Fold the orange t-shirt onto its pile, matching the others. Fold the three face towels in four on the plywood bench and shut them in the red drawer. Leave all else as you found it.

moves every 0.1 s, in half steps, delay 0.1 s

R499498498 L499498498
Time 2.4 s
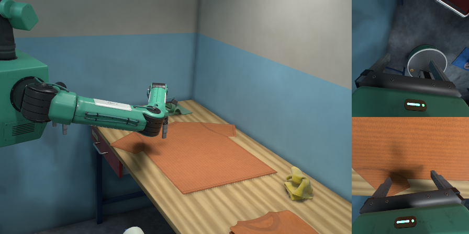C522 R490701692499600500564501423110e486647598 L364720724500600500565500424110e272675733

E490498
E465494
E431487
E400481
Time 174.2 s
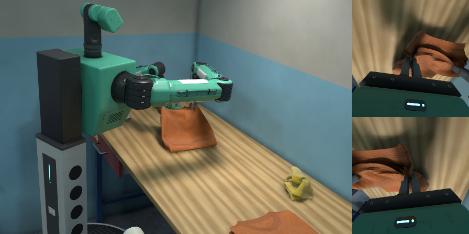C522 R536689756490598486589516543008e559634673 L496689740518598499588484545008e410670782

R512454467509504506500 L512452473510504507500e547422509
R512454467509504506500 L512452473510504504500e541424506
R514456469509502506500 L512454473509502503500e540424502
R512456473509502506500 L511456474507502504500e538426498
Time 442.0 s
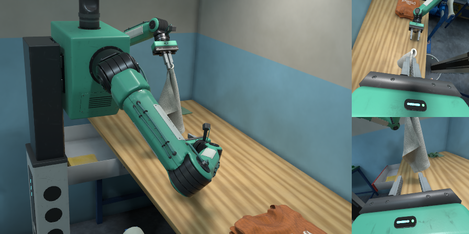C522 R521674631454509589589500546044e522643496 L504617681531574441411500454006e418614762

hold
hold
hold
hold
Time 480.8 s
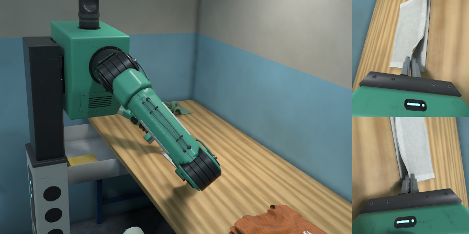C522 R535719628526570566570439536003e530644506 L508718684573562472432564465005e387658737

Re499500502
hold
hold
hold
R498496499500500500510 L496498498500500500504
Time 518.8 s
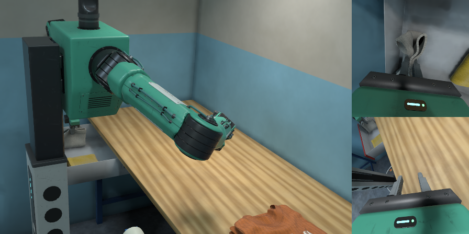C522 R534674595470577557595522520042e524605478 L373735750484593532543535417010e358597755

L510520476514500507500
L509520478512500507500
L508522480512500507500
L508522480512500507500
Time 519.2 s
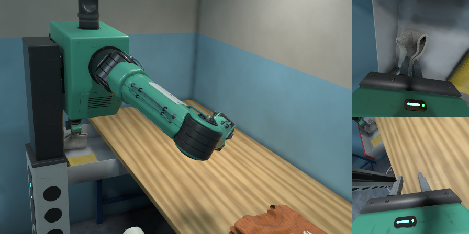C522 R534674595470577557595522520042e524605478 L375739745480590539542544421010e362607755

L509522478512500507500e526552498
L508520480512500507500e526548498
L508520484512500507500e522544496
L505518487511500506500e519540494
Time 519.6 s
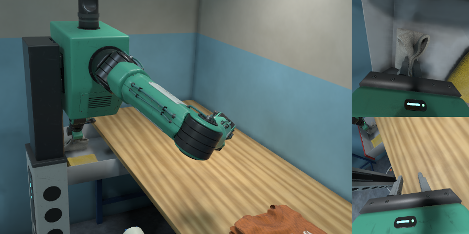C522 R534674595470577557595522520042e524605478 L378744741476585546540552424010e367617755

L505518487511500506500
L505518487511500506500
L504518488511500506500
L506514489509500505500
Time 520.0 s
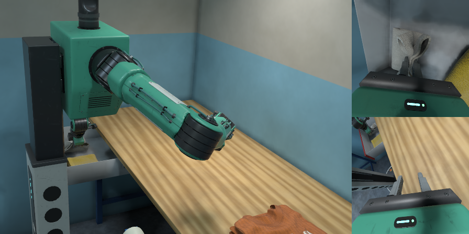C522 R534674595470577557595522520042e524605478 L379749738473581552538559428010e370626753

L502508492
hold
hold
hold
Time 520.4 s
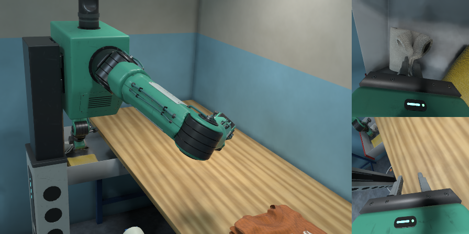C522 R534674595470577557595522520042e524605478 L380751737472579555537562430010e372630752

hold
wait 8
L501498498509500505500
L502498496514500507500
L501498494516500508500
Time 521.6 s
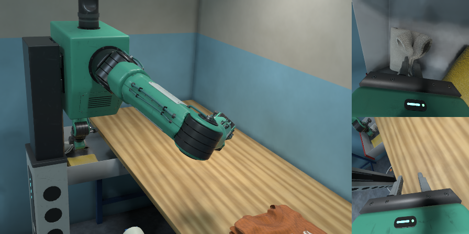C522 R534674595470577557595522520042e524605478 L380751737470576557535564432010e373631752

L501496494516500508500
hold
hold
hold
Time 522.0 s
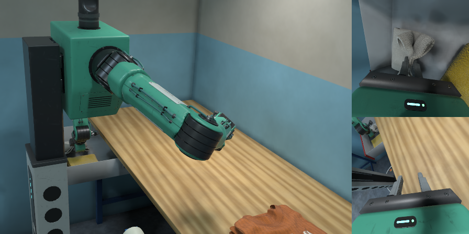C522 R534674595470577557595522520042e524605478 L380751736467571563533571437010e375636750

hold
L498498499500500500510
hold
L500500500502500501492
L500500500
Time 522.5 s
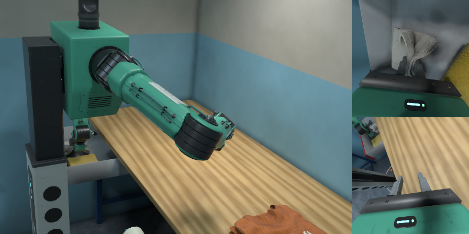C522 R534674595470577557595522520042e524605478 L380750736467571562533571437017e375636750

L498498499500500500511
L498498499
L498500499501500498511
hold
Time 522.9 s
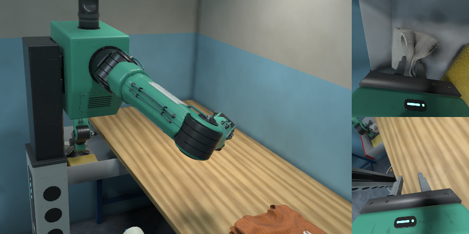C522 R534674595470577557595522520042e524605478 L380750736467571563533571437034e375636750

L499498497
L504494493
L507488488498500499500
L508484484496500498500
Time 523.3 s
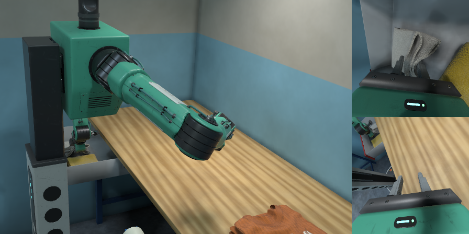C522 R534674595470577557595522520042e524605478 L381750735467571563533571438036e375636750

L507482483495500497500
L507482483495500497500
L507482483495500497500
L507478483493500496500
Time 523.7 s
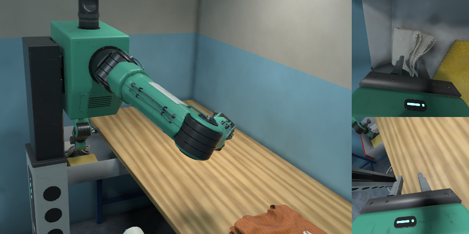C522 R534674595470577557595522520042e524605478 L383746731469574560534568435036e374634751

L506474485488500493500
L506472485484500492500
L506470485484500492500
L506470485484500492500
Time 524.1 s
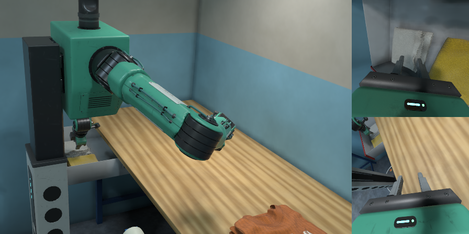C522 R534674595470577557595522520042e524605478 L384741728472580553537560429036e371628753

L505470487482500491500
L505464494479500489500
L504454502475500487503
L503446506473500486500
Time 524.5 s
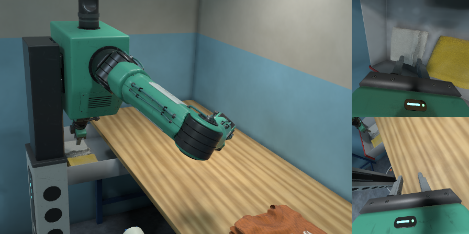C522 R534674595470577557595522520042e524605478 L386733726479589541541546421036e366617755

L503444508474500484500
L503446506474502484500
L503446508472500485500
L503460506479500489500
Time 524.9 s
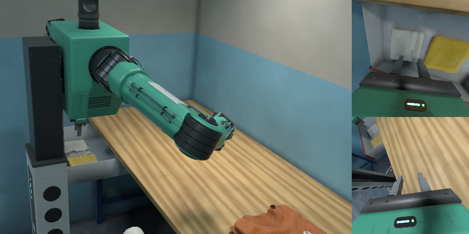C522 R534674595470577557595522520042e524605478 L387722728489597522545525414039e358595755

hold
L498498499
hold
hold
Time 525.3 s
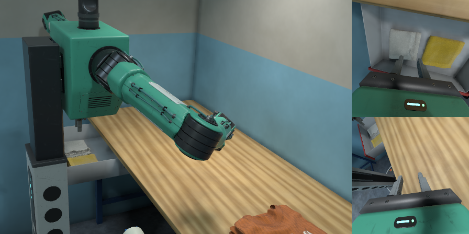C522 R534674595470577557595522520042e524605478 L387718729492598516546517413039e355586753

hold
L521478511491492495506
L545456526484484492511
L558444535481482488500e476444481
L559448533481482488500
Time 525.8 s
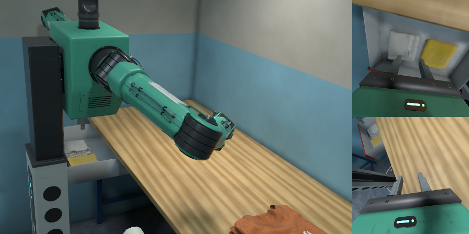C522 R534674595470577557595522520042e524605478 L392714731494599509551511415050e353580752

L565460536489482492500
L573474538496484495500
L576482540498484499500
L576482540500484500500
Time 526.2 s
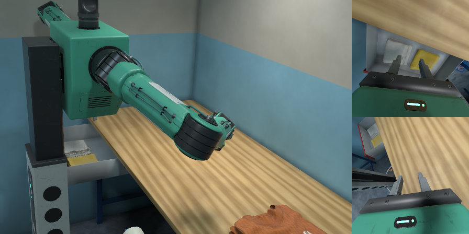C522 R534674595470577557595522520042e524605478 L406705739500600500562500421050e351576750

L574482539500484500500
L574482539500484500500
L576480540501484498500
L576482540501484498500
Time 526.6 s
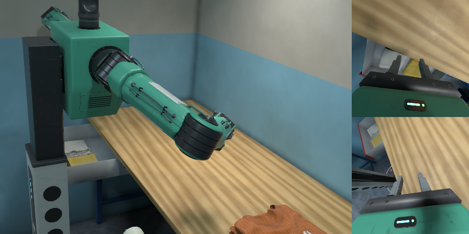C522 R534674595470577557595522520042e524605478 L422702748500600500571500430050e355583753

L575488542502482501500
L576496545502482501500
L573498545500484500500
L572498547501484498500
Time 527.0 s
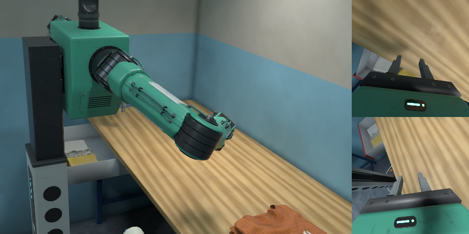C522 R534674595470577557595522520042e524605478 L439699758499600500579501439050e361593757

L573498545501484498500
L573498545501484498500
L573498545500484500500e559544513
L575498546502482501500e566540512
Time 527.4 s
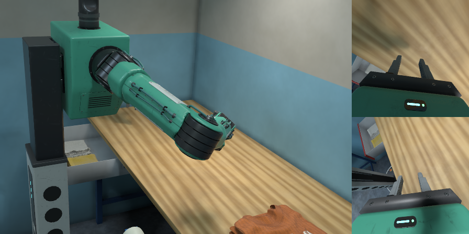C522 R534674595470577557595522520042e524605478 L455699768500600500586500449050e371604760

L575498546503482499500
L568498543501484498500
L542498524
L514498507
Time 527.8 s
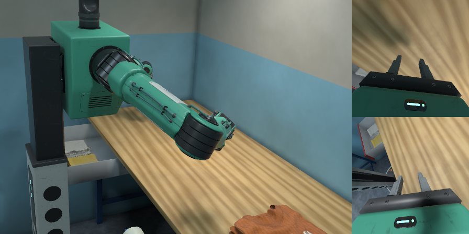C522 R534675595470577557595522520042e524605478 L471699778500600500592500461050e385612762

hold
hold
hold
hold
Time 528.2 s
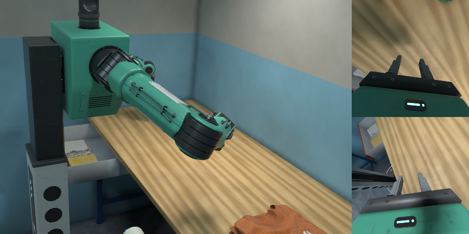C522 R534674595470577557595522520042e524605478 L473699779500600500592500462050e386613762

B503501500
B512503500
B525506500
B538509501
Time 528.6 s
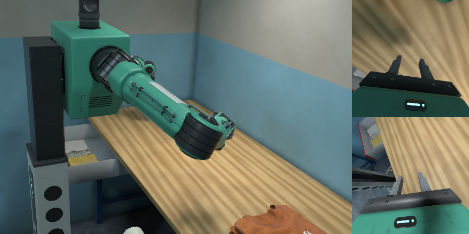C522 R535674596471577557596522520042e525605480 L474699780501600500592500461050e388613763

B547511501
L503502504 B552512500
B553512500
B549511500
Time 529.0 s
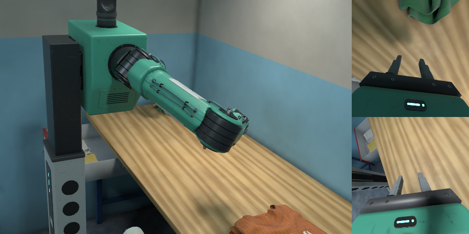C522 R551675610470577557595522520042e540605493 L489700793500600500592500462050e403614776

B543510500
B532508500
B520505501
hold
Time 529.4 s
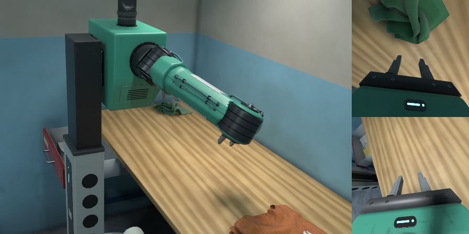C522 R565675622470577557595522520042e554605505 L503700806500600500592500462050e416613788

hold
hold
hold
hold
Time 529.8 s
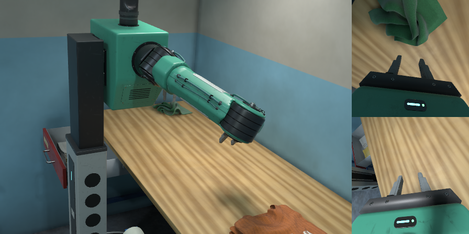C522 R565674623470577557595522520042e556605506 L503699806501600500592500462050e417613789

hold
hold
hold
hold
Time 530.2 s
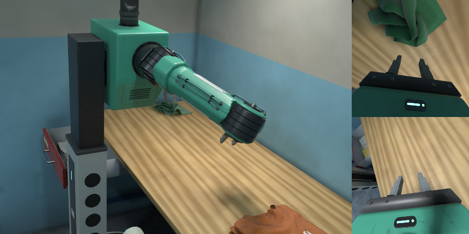C522 R566675624470577557595522520042e556605506 L504700807500600500592500462050e418613789

hold
L527506517500496500500
L555514534501492503500
L568518538501490503500
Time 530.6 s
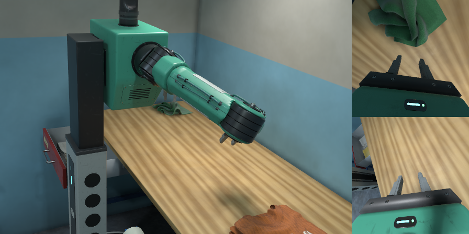C522 R566674623470577557595522520042e556605506 L506700808500600500593500463050e420614789

L568516538501490503500
L565514539503490504500
L565514539503490504500
L565516539504490502500
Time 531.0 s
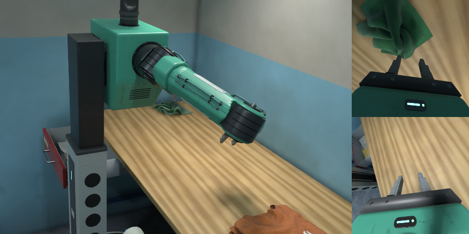C522 R566674623470577557595522520042e556605506 L521704817497600500595503470050e437622788

L562518537502492501500
L542524527502494501500
L523530517
L510534512
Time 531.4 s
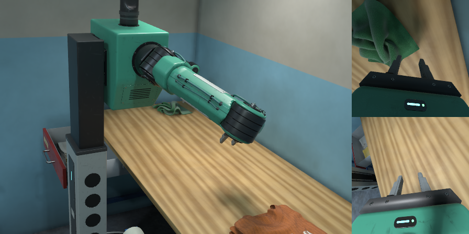C522 R566675623470577557595522520042e556605506 L533709824496600500597504476050e455627784

L509534509
L509536509e541510483
L509534509
L506518506
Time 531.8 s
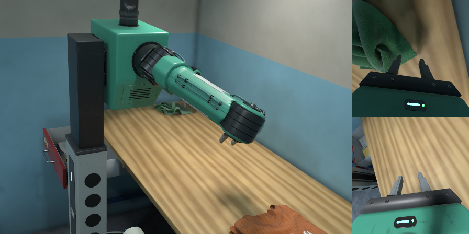C522 R566674623470577557595522520042e556605506 L536717827496600501597504476050e462630781

hold
hold
hold
L497506501
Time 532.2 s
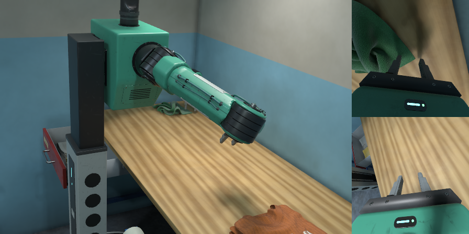C522 R566674623470577557595522520042e556605506 L537719827496600501597504476050e465631780

L497514501
L498516499
L496514498
L496514500
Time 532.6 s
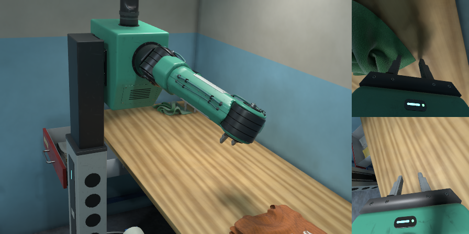C522 R566675623470577557595522520042e556605506 L536722828496600501597504476050e467632779

L496514500
L496508498
hold
hold
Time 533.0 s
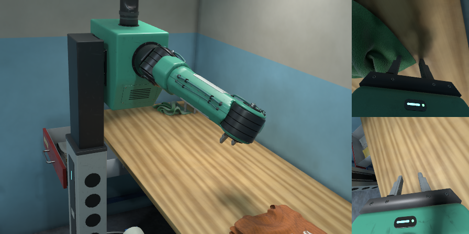C522 R566674623470577557595522520042e556605506 L536724828496600501597505476050e468633777

hold
L496504500499500497495
L493504501499500497490
L491504500
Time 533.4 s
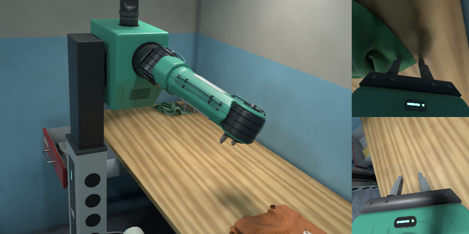C522 R566675623470577557595522520042e556605506 L536724828496600501597504476040e468633778

L493506501499500497495
L491506500500500500500
L491506500500500500495
L490506502
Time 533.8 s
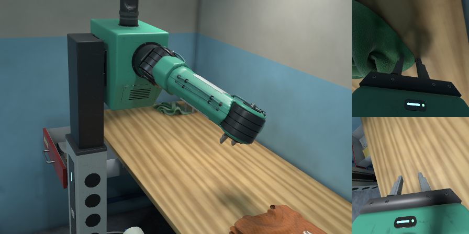C522 R566675623470577557595522520042e556605506 L535724828496600501597504476030e466633778

L490506502500500500495
L488506501
L488506501499500502496
L488506501
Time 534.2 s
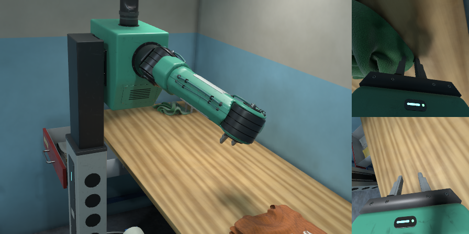C522 R566675623470577557595522520042e556605506 L534724829496600502597504476020e465633778

L488506501499500502495
L488506501501500503500
L488506501501500503495
L488506501501500503500
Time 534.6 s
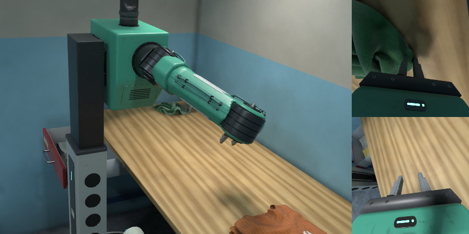C522 R566674623470577557595522520042e556605506 L533724829494600502597506476011e465633779

L488506501500500504497
L488506501502500505500
L490506502502500505495
L490506502
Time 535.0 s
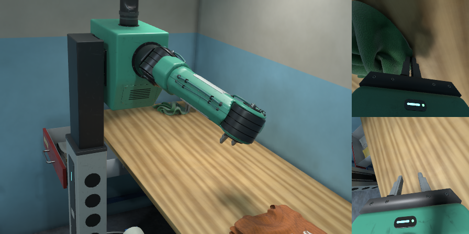C522 R566674623470577557595522520042e556605506 L532724829492600503597509476003e465633779

hold
hold
L491494500500502500500
L489480499499504497500
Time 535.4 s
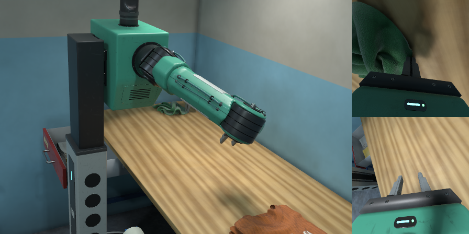C522 R566675623470577557595522520042e556605506 L531724829491600503596509475003e466633778

L489470499497506496500
L490464497497506496500
L491464495498506495500
L493466496498506495500
